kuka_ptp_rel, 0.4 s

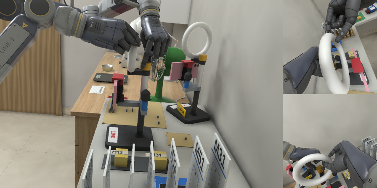R joints 11 49 -43 107 8 -70 87, 582 28 331, 46 73 -50, 89 -41 22, 8, tips 15 30 124, 15 61 125, 7 45 63, -10 43 56, -22 42 51. L joints 26 85 -60 60 89 -81 -24, 614 101 264, -6 -3 -100, -56 83 0, 6, tips -3 -32 124, 32 -62 125, 6 -45 69, -10 -42 61, -22 -41 55. Torso joints 585. Camera 734 -658 453, -15 92 -35, 98 20 9

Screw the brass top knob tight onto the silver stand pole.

R: GRIP(0.0)
L: GRIP(17.9)
L: SET_thumb({thumb_x 16.4, thumb_y 4.4, thumb_z -0.3})
L: SET_index({index_x -15.4, index_y -4.0, index_z -0.4})
